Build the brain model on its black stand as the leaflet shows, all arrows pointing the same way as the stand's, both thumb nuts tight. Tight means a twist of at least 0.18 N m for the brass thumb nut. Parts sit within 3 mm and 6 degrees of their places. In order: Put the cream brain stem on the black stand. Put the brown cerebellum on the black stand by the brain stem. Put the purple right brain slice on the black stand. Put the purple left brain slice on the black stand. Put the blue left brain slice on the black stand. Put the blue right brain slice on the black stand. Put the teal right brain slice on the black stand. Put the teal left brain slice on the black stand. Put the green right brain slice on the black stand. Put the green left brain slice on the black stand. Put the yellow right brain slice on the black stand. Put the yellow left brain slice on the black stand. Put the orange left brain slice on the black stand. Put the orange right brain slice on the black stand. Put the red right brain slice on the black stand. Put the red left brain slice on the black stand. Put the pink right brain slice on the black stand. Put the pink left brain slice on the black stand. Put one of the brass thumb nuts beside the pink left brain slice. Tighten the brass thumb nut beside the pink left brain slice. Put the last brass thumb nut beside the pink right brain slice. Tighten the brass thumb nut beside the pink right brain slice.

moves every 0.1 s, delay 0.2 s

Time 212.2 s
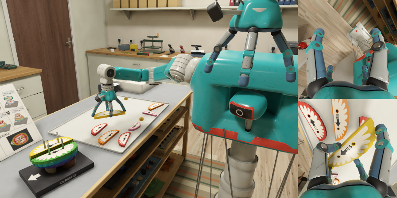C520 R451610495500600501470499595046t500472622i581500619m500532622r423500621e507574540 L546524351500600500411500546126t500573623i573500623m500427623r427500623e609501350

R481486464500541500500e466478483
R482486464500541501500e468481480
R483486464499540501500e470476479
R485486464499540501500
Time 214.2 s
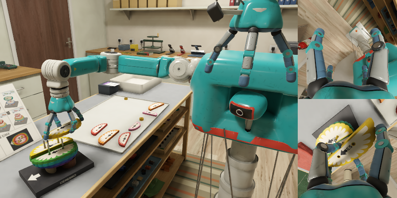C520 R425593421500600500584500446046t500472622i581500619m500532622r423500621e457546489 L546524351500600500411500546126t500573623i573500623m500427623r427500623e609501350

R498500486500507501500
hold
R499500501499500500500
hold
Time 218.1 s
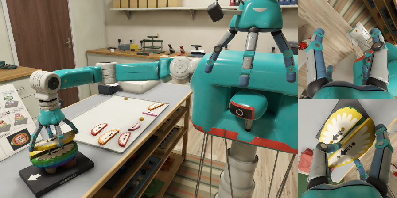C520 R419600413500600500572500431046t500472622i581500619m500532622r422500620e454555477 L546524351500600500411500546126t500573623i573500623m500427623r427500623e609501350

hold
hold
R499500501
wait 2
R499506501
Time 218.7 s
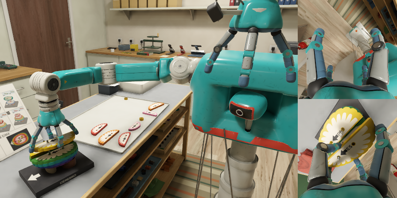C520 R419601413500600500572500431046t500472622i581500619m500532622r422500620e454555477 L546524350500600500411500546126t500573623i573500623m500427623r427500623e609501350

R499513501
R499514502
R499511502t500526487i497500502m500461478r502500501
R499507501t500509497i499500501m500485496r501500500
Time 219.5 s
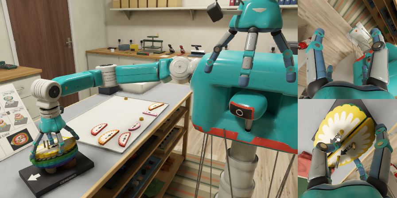C520 R419607413500600500572500431050t500471622i581500619m500534623r422500620e455557477 L546524351500600500411500546126t500573623i573500623m500427623r427500623e609501350

Rt500493500i507500496m500504500r492500495
R499500501i511500494m500502500r489500493
Ri510500494r488500493
Ri508500494r491500494
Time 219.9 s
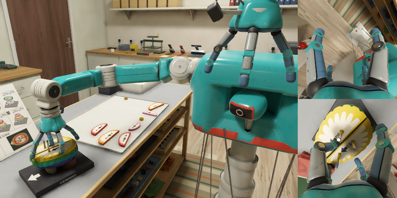C520 R419607413500600500572500431059t500465622i584500617m500537623r420500619e455557477 L546524351500600500411500546126t500573623i573500623m500427623r427500623e609501350

Rt500499501i505500496r493500495
Ri506500495r494500495
Rm500501500r495500496
Ri503500497r496500497
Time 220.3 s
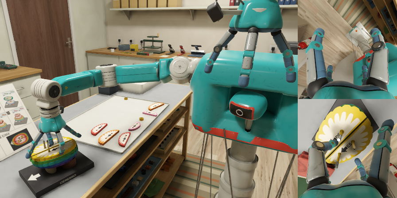C520 R419607413500600500572500431062t500462623i592500612m500538623r408500612e455557477 L546524351500600500411500546126t500573623i573500623m500427623r427500623e609501350

hold
R499498501
R499489501
R499477501t500501500m500499500
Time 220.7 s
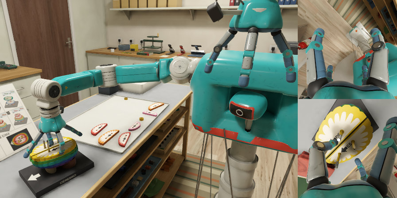C520 R419607413500600500572500431063t500462623i596500609m500538623r403500608e455557477 L546524351500600500411500546126t500573623i573500623m500427623r427500623e609501350

R501466503
R503462508500497500500
R509473523500483500500
R515488537500468499500e508474541
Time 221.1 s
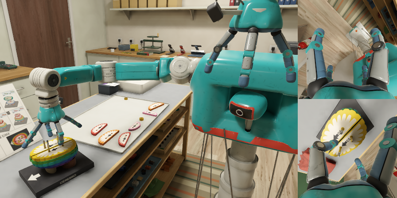C520 R419595414500600500573500431062t500463623i596500608m500538623r403500608e454553477 L546524350500600500411500546126t500573623i573500623m500427623r427500623e609501350

R516497539500463499500e512468542
R514500533500463500500e516449532
R513503527501462500500e523424516
R513504525501461499500e528419501
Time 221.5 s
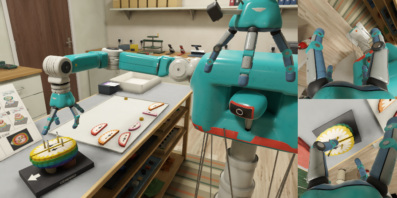C520 R426590428500600500595500470062t500463623i596500608m500538623r403500608e458542491 L546524351500600500411500546126t500573623i573500623m500427623r427500623e609501350

R511505528500461499500e528435497
R510508529500458499500
R509508529500456500500
R510510528500455500500
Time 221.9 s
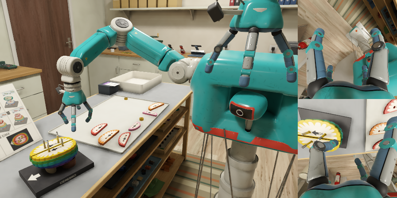C520 R432593439500600501596500527062t500463623i596500608m500538623r403500608e468513494 L546524351500600500411500546126t500573623i573500623m500427623r427500623e609501350

R511510527500455499500
R511512527501454499500
R510513527501454500500
R510514527501455500500
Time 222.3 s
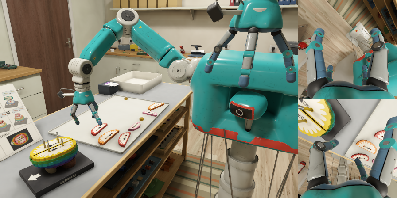C520 R438597451500600500559500581062t500463623i596500608m500538623r403500608e475504496 L546524351500600500411500546126t500573623i573500623m500427623r427500623e609501350

R510515527501455499500
R510517527500454499500
R510519527500454499500
R511521528501455500500
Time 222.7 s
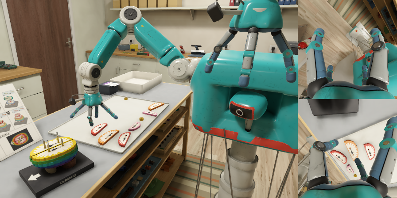C520 R443604462500600500494500600062t500463623i596500608m500538623r403500608e479502500 L546524351500600500411500546126t500573623i573500623m500427623r427500623e609501350

R511522529501456500500
R511523530501459499500
R511523528500464499500
R509519522500474500500
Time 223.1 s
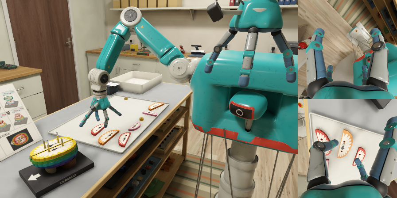C520 R449613473500600500434500575062t500463623i596500608m500538623r403500608e481502503 L546524351500600500411500546126t500573623i573500623m500427623r427500623e609501350

R505513516500484500500
R502506509
R499502503500498500500
hold
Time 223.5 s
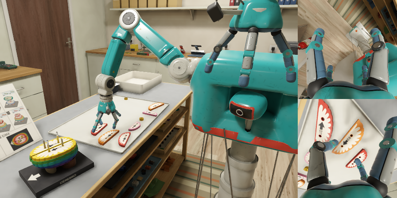C520 R453620481500600500413500549062t500463623i596500608m500538623r403500608e480504504 L546524351500600500411500546126t500573623i573500623m500427623r427500623e609501350

hold
R499500502
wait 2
R497510501500498500500
R495520500500495500500
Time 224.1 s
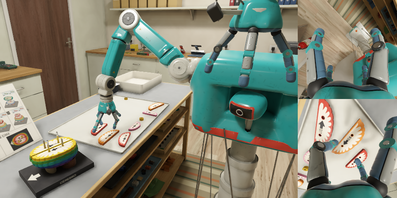C520 R453620481500600500412500548062t500463623i596500608m500538623r403500608e480504504 L546524351500600500411500546126t500573623i573500623m500427623r427500623e609501350

R495525500500494499500
R496525501500496500500
R497521502500498500500
R497516502
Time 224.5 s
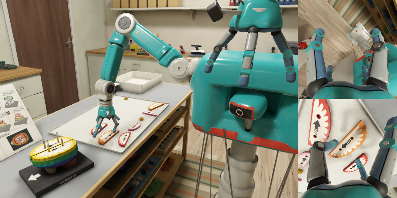C520 R452627481500600500410500543062t500463623i596500608m500538623r403500608e475509503 L546524351500600500411500546126t500573623i573500623m500427623r427500623e609501350

R498509502
hold
R498501502t500504500m500496500
Rt500505500m500490500
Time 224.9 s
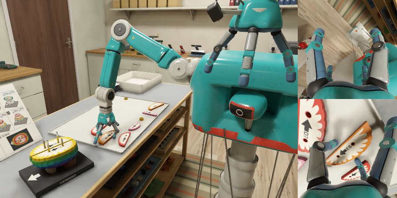C520 R452634481500600500409500541061t500463623i596500608m500538623r403500608e471515502 L546524351500600500411500546126t500573623i573500623m500427623r427500623e609501350

hold
Rt500505500m500496500
Rt500505500m500496500
Rt500505500m500498500
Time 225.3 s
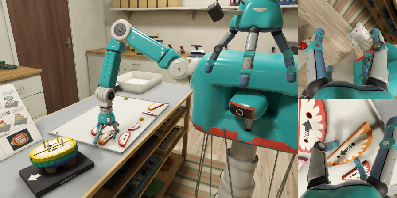C520 R452634481500600500409500542052t500466623i596500608m500531623r403500608e471515502 L546524351500600500411500546126t500573623i573500623m500427623r427500623e609501350

Rt500501500m500499500
Rt500514495i498500502m500481492r502500501
Rt500527488i496500504m500464480r504500503
Rt500534481i495500504m500457470r505500504
Rt500532482i495500504m500459472r505500504
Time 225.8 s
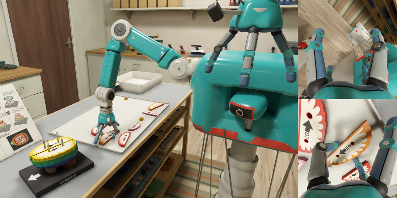C520 R452634480501600500409501542046t500469623i596500609m500528622r405500609e471515502 L546524351500600500411500546126t500573623i573500623m500427623r427500623e609501350

Ri495500504m500460473r505500504
Rt500531484i495500504m500460474r505500504
Ri494500504r506500504
Ri494500504m500459473r506500504
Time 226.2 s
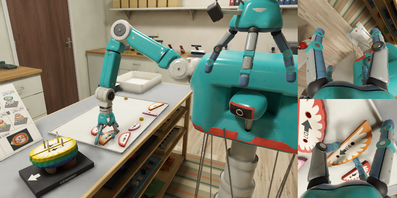C520 R452634481500600500409500542044t500470622i590500614m500527622r410500614e471515502 L546524351500600500411500546126t500573623i573500623m500427623r427500623e609501350

Ri495500503r506500504
Rt500530484i494500503m500460473r506500503
Ri495500503r506500503
R497500502t500530485i495500503m500460474r505500503
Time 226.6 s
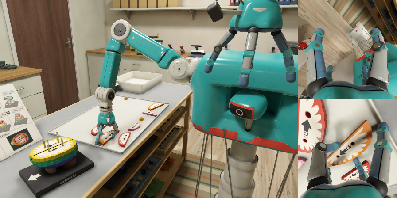C520 R452634481500600500409500542044t500470622i584500618m500527622r416500618e471515502 L546524351500600500411500546126t500573623i573500623m500427623r427500623e609501350

Ri494500503r505500502
Ri496500502r504500502
hold
Ri497500501
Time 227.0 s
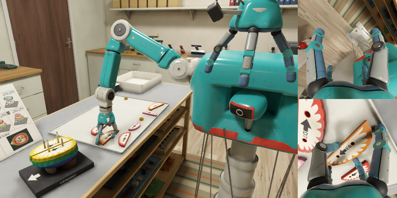C520 R452634481500600500409500542044t500470622i579500620m500527622r423500621e471515502 L546524351500600500411500546126t500573623i573500623m500427623r427500623e609501350

R498494501t500533481m500457468
R499483501m500456467
R497471497500505500500t500534481
R494461490500515500500
R492460482499526500500
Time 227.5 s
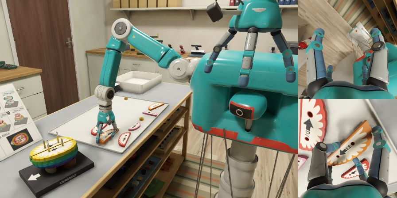C520 R452631481500600500409500542044t500470622i576500622m500527622r425500622e473512502 L546524351500600500411500546126t500573623i573500623m500427623r427500623e609501350

R490467476499534500500
R489474473499538500500
R489478474500539500500e504494497
R490480476500539500500
